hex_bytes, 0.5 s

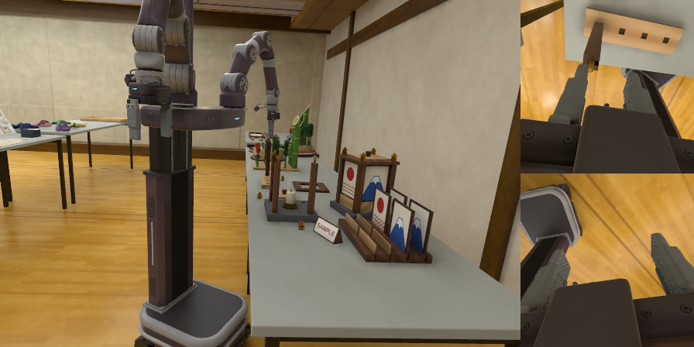R -274 93 819, 0 100 0, -45 0 -89, 94. L 67 166 1805, 1 100 0, 1 0 -100, 42. Base. Camera 443, 1 22 98, 100 -5 0

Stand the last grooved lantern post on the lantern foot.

7FC7FC7FD8008008000007CF6EC8158007FD81F8C4800800800
